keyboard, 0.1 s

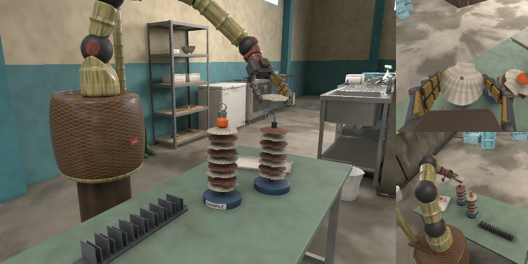R 280 133 1056, 25 71 -66, -93 -1 -36, 103. Base. Camera 490, 0 24 97, 100 2 0

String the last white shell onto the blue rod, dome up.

> d2 r1 w1 x9
